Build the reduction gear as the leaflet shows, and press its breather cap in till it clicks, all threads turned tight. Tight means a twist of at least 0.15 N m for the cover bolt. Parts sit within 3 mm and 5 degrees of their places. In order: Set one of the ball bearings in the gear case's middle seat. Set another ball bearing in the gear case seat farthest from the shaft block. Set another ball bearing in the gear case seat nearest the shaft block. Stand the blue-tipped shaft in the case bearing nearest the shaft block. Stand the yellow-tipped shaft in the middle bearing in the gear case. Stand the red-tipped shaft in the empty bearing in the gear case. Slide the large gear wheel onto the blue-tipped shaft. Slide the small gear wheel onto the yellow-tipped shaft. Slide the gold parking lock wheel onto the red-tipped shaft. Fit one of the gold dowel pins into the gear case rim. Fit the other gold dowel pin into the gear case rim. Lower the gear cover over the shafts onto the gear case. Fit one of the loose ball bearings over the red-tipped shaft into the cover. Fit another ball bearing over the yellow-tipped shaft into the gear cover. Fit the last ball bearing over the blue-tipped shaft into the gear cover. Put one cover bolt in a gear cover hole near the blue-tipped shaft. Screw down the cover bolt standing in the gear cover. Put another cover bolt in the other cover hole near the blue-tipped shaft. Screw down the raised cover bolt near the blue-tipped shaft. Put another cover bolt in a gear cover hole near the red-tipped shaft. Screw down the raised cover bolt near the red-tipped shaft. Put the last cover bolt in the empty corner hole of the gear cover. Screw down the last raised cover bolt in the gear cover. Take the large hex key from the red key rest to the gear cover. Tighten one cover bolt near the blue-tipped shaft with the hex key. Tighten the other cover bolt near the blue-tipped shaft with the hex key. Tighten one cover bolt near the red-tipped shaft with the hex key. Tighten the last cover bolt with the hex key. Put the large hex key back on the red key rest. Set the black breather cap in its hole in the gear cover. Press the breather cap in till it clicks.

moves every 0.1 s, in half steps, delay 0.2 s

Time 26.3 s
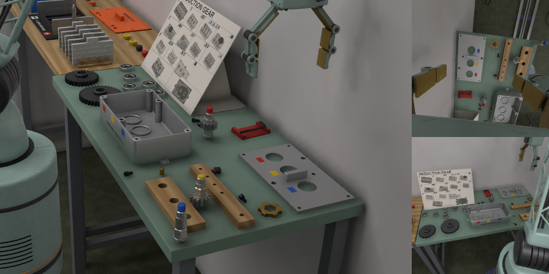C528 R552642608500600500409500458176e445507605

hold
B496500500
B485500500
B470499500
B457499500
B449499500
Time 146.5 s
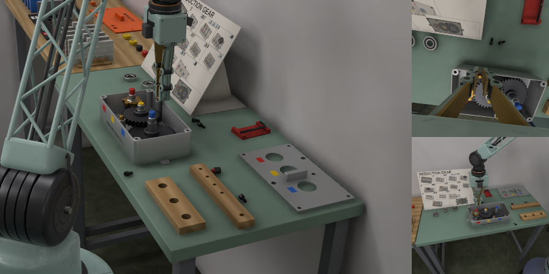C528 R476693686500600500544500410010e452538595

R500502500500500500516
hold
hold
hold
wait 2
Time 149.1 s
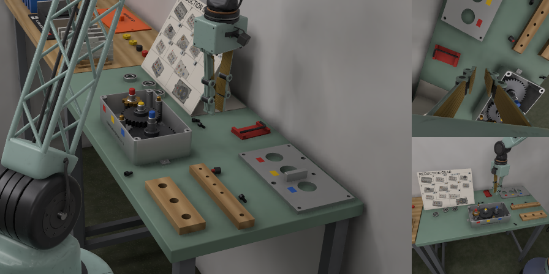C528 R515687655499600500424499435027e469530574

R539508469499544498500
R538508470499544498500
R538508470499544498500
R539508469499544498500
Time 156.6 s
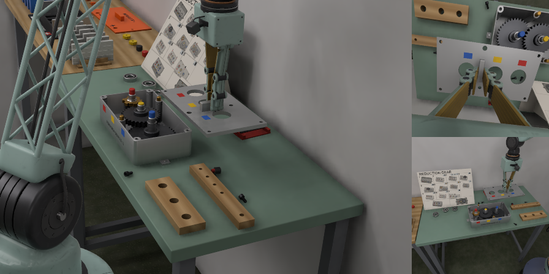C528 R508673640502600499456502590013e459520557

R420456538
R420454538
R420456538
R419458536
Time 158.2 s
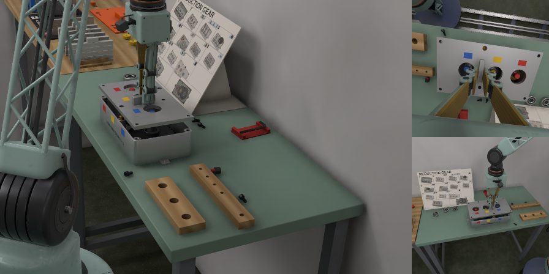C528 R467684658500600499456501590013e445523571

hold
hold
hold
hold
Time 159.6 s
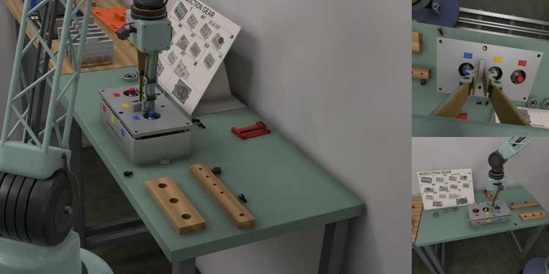C528 R466689658499600501456498590013e446524573

R500500500
R500500500
hold
R500496500
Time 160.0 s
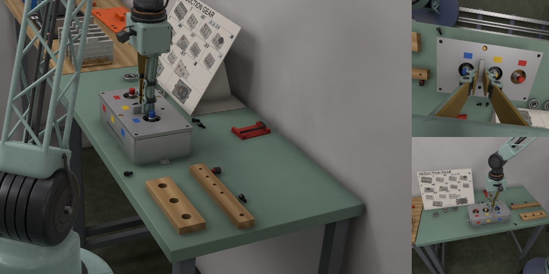C528 R466690658499600501456498590013e446525574

hold
hold
R500492500
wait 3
R500500500500500500516
hold
hold
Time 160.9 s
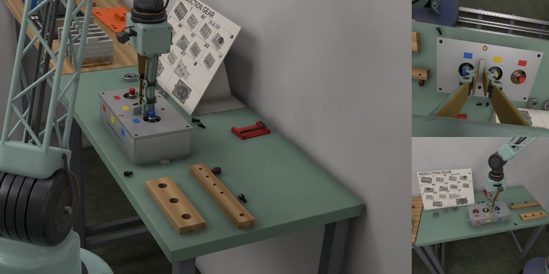C528 R467690658499600501456498590013e446525574

hold
R500492497
R500470497
R498446504
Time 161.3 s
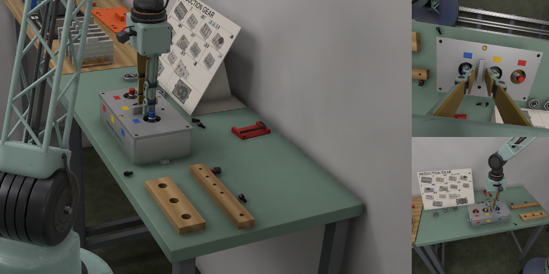C528 R466690658499600501456498590029e446525574

R495426522
R489430547
R484462576
R482498599
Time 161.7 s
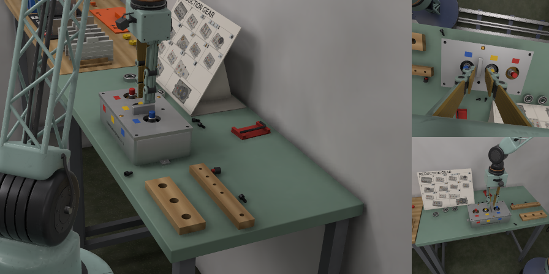C528 R466677661499600502456498590030e444522568

R479522606
R477530603
R478536604
R478536604
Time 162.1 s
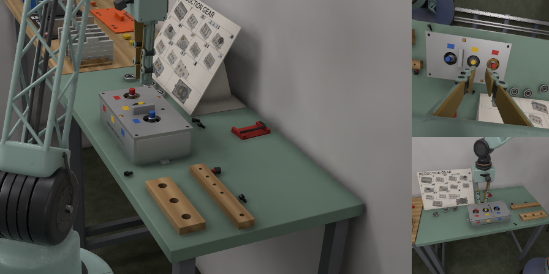C528 R461676681499600500456500590030e443531586

R480536603
R478536604504500499500
R477536603
R479536601
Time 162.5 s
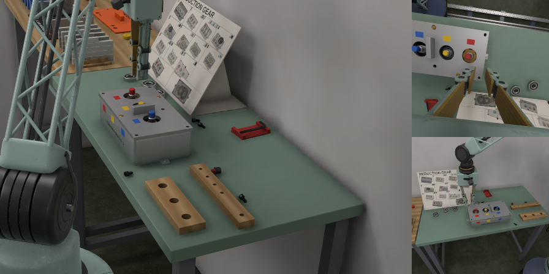C528 R457684704499600499456500590030e442544604

R480536603
R478536604503500500500
R478536604
R477538603
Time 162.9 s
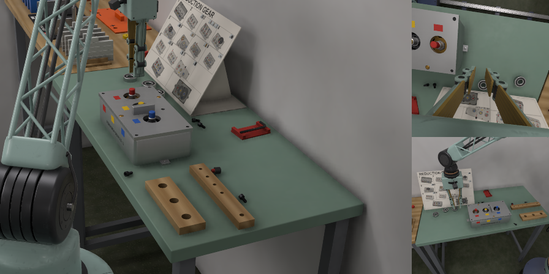C528 R452690726499600499456501590030e441560622

R477536603
R479536599
R482532586
R485526571
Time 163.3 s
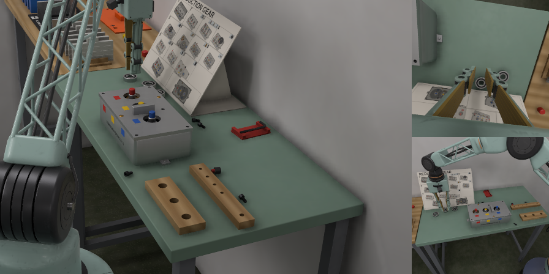C528 R448696745499600498456502590030e439576635

R490520554
R493516539504500499500
R494510525
R496506514
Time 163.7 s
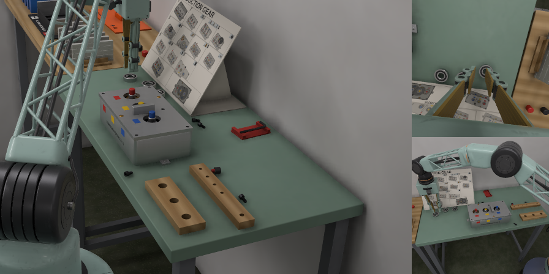C528 R445701760500600498456502590030e437594646

hold
hold
hold
hold
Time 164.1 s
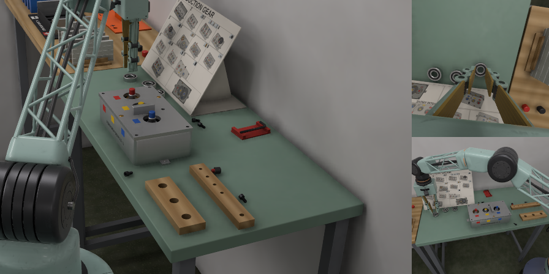C528 R444703764500600499456501590030e437598648

R500500500500500500540
hold
hold
hold
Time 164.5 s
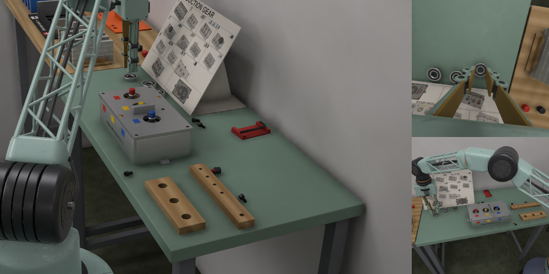C528 R444703764500600500456500590033e437598648

hold
hold
R500506500
R500520500
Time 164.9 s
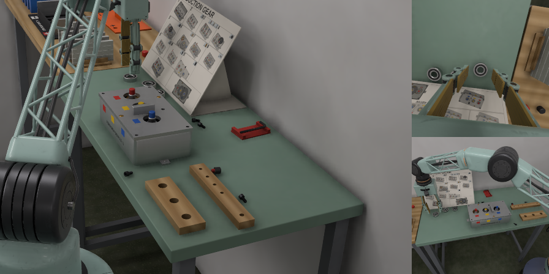C528 R444703764500600500456500590070e437598648

R500528500
R498528501
R500520500
R500514500
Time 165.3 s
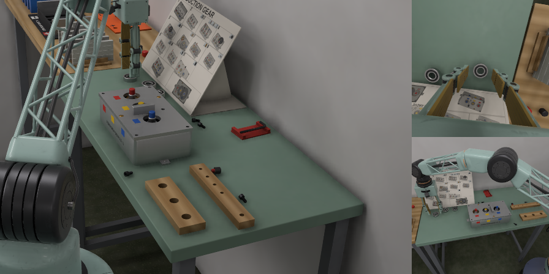C528 R444707764500600499456501590070e437600649

R500506500
hold
hold
R500500500500500500460
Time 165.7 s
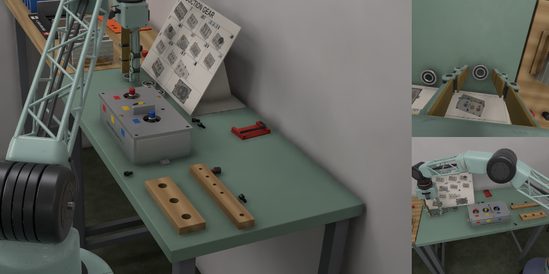C528 R444710764500600499456500590070e437600649

R500500500500500500460
R500500500500500500460
R500500500500500500460
R500500500500500500460
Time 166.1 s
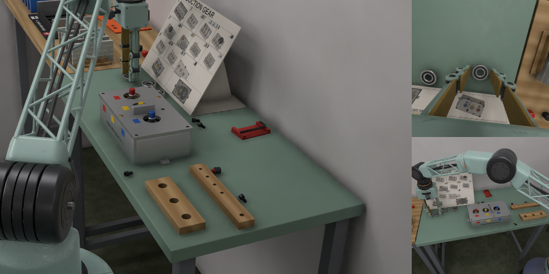C528 R444710764500600499456500590052e437600649

R500500500500500500490
R500498500500500500490
R502482493500500500490
R503460482
R505448455
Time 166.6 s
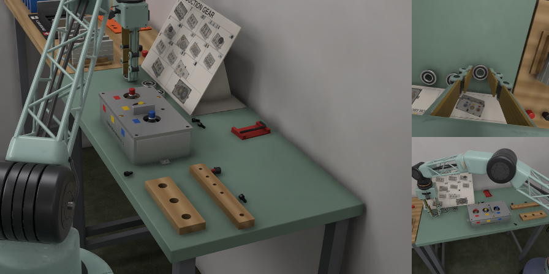C528 R444710764500600499456500590045e437600649

R510450428
R512454409500500500500
R511456402
R511460399
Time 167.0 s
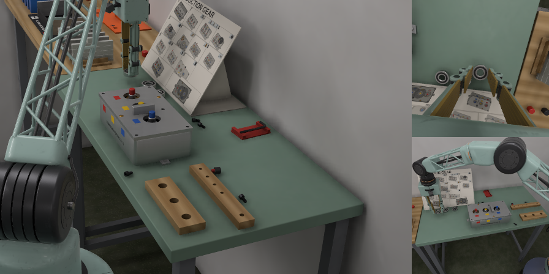C528 R445700752500600501456499590045e438577636

R513462400
R514464399
R514464399
R513464398
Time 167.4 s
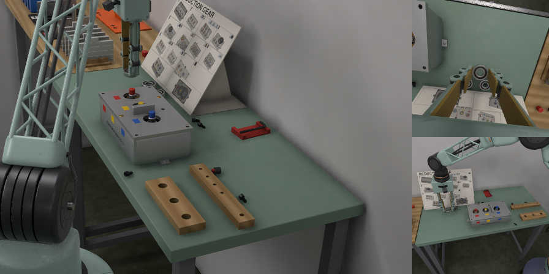C528 R448691730500600503456498590045e438556618

R511462399
R513462400
R514464402
R512470409
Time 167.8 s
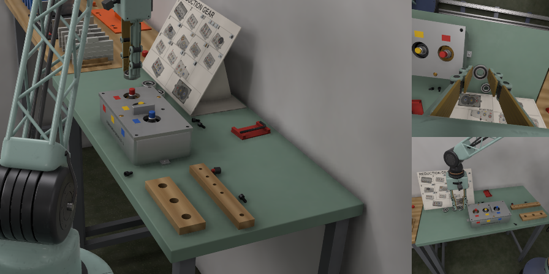C528 R450685710500600503456498590045e439544605

R510478420
R508492440
R507506461
R503514482
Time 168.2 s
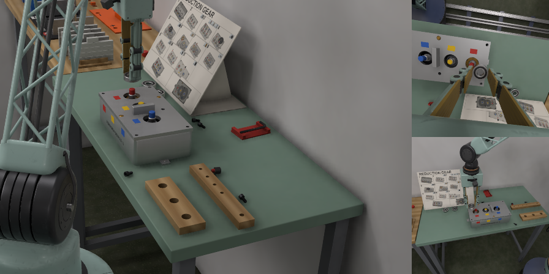C528 R453678688500600502456498590045e440531586

R502512496
R501508502
hold
hold
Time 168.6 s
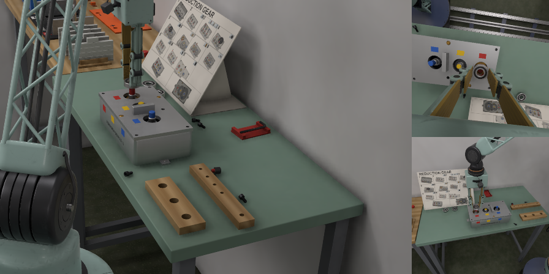C528 R454680684500600500456500590045e440531586

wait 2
R497502500
R496506501
R498508501
R500510500
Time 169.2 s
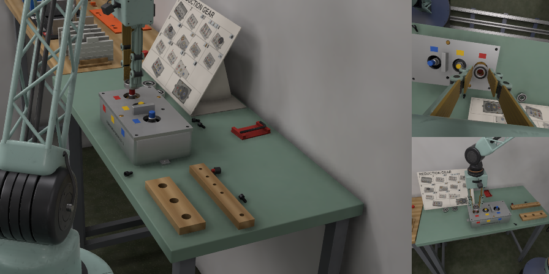C528 R454681684500600500456500590045e440531587

R500510500
R500510500
R500508500
R500508500
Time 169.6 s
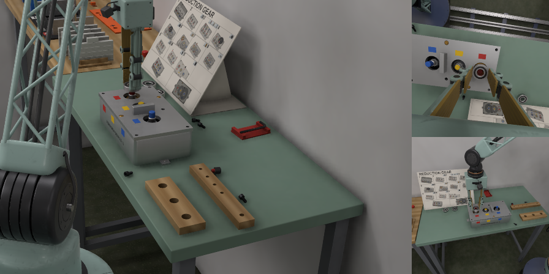C528 R454684684500600500456500590045e440532588

R500508500
R500508500
R500508500
R500510500
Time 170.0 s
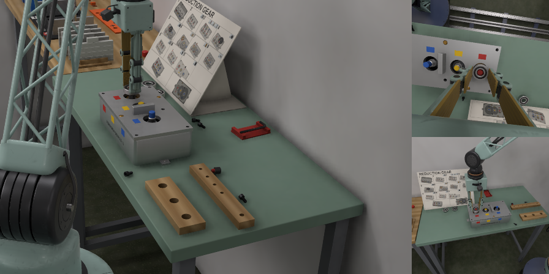C528 R454686684500600500456500590045e440533589

R500510500
R500508500
R500510500
R500510500
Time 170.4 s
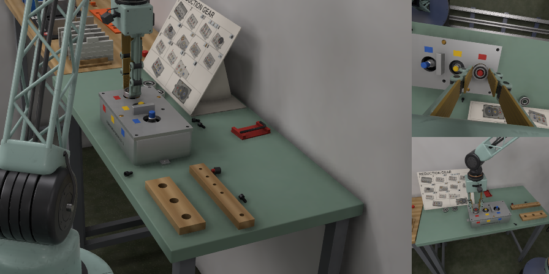C528 R454688684500600500456500590045e440533590

R500508500
R500506500
R498506501
R498506501
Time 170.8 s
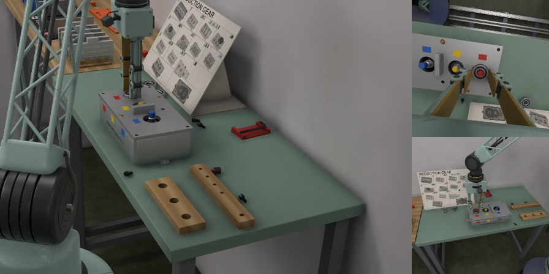C528 R454689684500600500456500590045e440534591

hold
hold
R500500500
hold
hold
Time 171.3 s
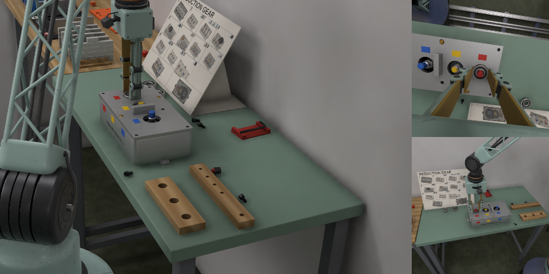C528 R454690684500600500456500590045e440534592

hold
R500500500500500500512
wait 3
R500496500
R500480500
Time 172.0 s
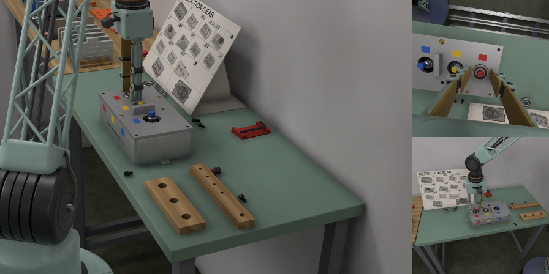C528 R454690684500600500456500590057e440534591

R501460504
R502444524
R505446547
R508478571498500501500
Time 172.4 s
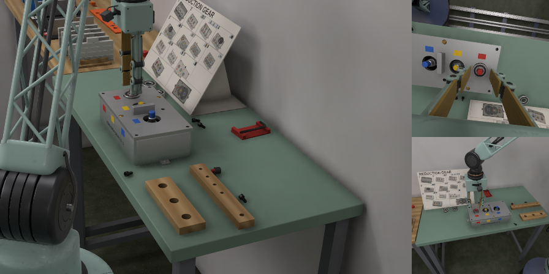C528 R454682687500600501456500590057e440532589

R510512589
R510536597
R508542593
R508544591
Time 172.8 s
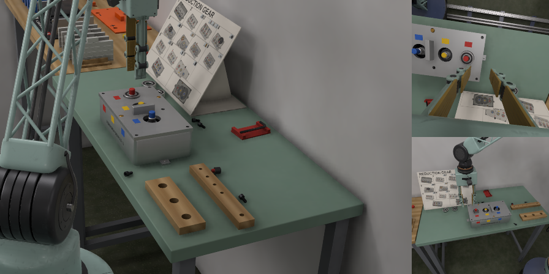C528 R456682704499600499456501590057e442542602

R509544592
R509542592
R509544595
R508544591
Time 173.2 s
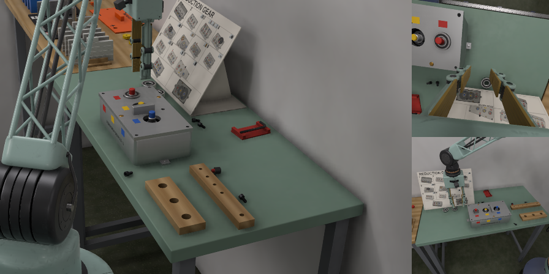C528 R457690721499600498456502590057e443553615

R509542585
R507536576
R504530563
R503522546
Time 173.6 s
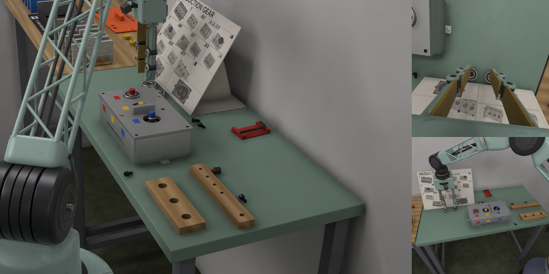C528 R459699742499600498456502590057e445575634

R503516533
R503512523
R501508514
hold
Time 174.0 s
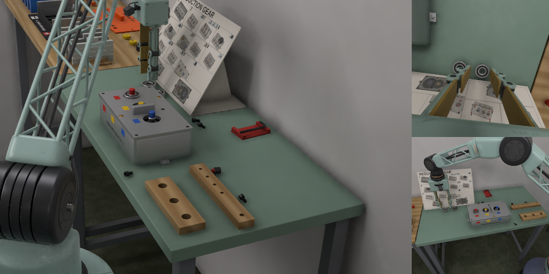C528 R460703750499600499456501590057e446583639

hold
hold
hold
R500500500502500499506
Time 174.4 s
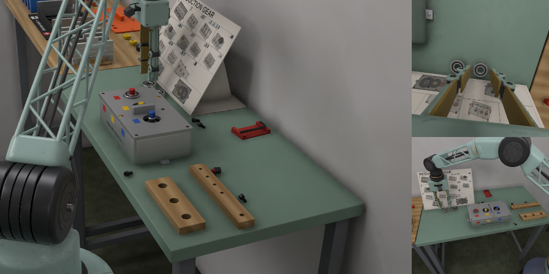C528 R460703751500600500456500590057e446584639

hold
R498500501500500500500
hold
R500502500
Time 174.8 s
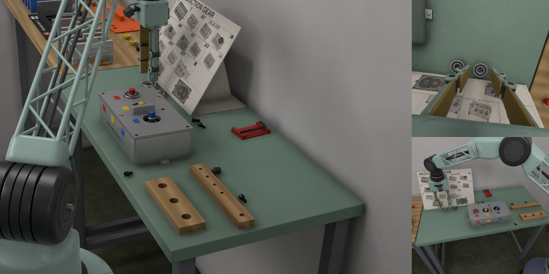C528 R460703751500600500456500590063e446583639

R500514500
R500526500
R500530500
R500522500
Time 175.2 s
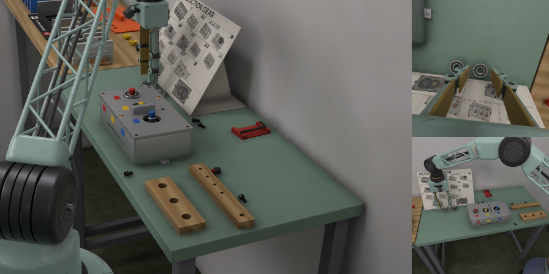C528 R460706751500600500456500590063e446584640

R500516500
R500510500
hold
hold
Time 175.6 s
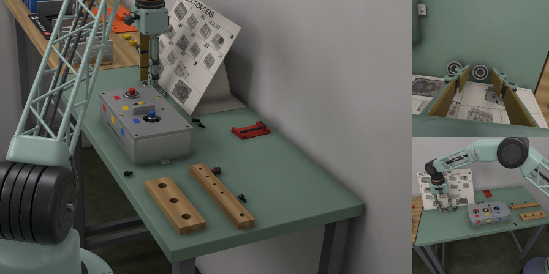C528 R460710751500600500456500590063e446586641

R500500500500500500460
R500500500500500500460
R500500500500500500460
R500500500500500500460
R500500500500500500460
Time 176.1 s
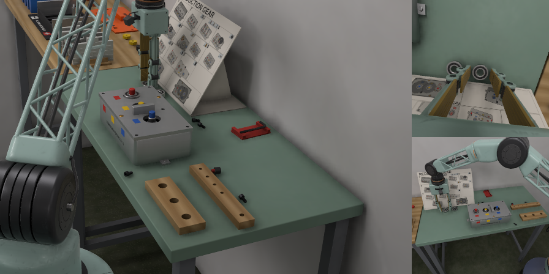C528 R460710751500600500456500590046e446586641

R500500500500500500490
R500496500500500500490
R500478500500500500490
R500452497500498500500
R499430483500490500500
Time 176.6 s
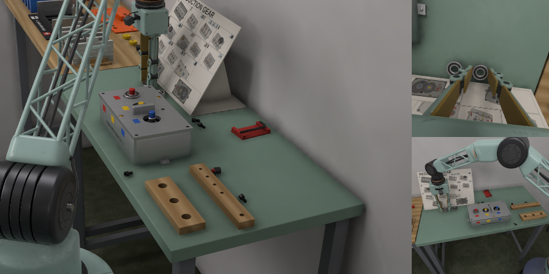C528 R460709751500600500456500590046e446585640

R500420464500482500500
R501428443500474500500
R502448429497468500500
R501468425496466501500
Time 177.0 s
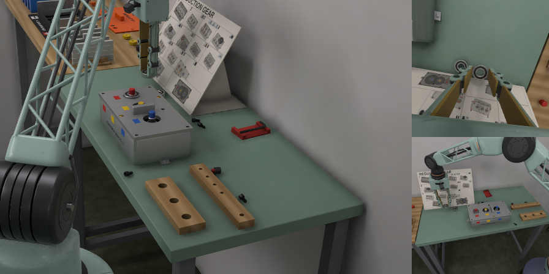C528 R460694746500600501447499585046e445571631

R501478425496464501500
R501482428496464501500
R502484429496466501500
R503486433497466500500
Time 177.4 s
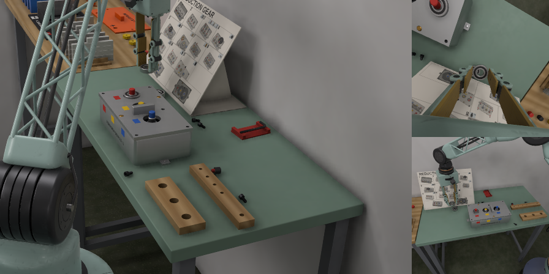C528 R460688731500600502429499570046e445560621

R503486433497464500500
R502484435497464500500
R502486435494466499500
R500486436494466499500
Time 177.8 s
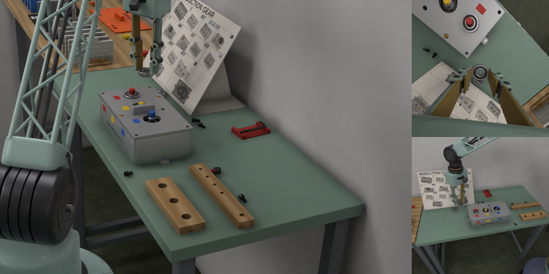C528 R461685716500600502413499549046e445549610

R500486436497464500500
R500484433497464500500
R502484432497466500500
R502486429497466500500
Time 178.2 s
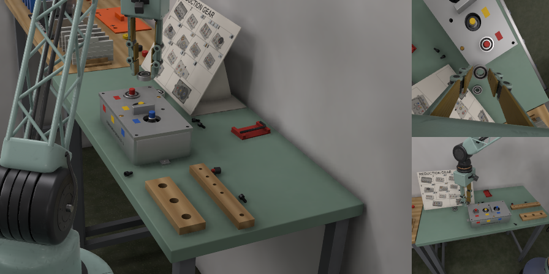C528 R461682702500600501403500523046e444540599

R503484426497466500500
R501486420496466501500
R501490418496468501500
R501500428497472500500
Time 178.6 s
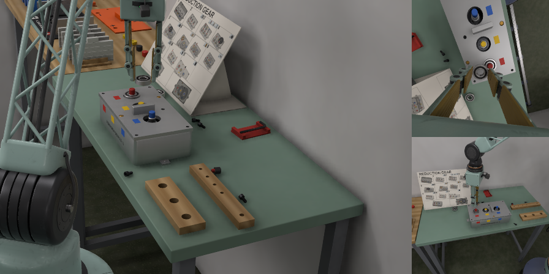C528 R462678684500600501400500493046e443529583

R501510440497478500500
R501524463496486501500
R500528484
R500524497
